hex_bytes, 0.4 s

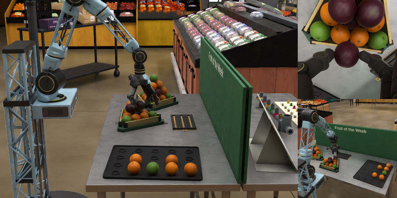R -52 705 2296, 1 100 -1, 81 0 59, 48, tips 0 -38 176, 30 106 172, 0 33 178, -30 95 176. Base. Camera 845, 0 28 96, 100 1 0

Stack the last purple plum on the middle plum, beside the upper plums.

94B84A95A800800800C7F800800800800800800800800800800800800800800800
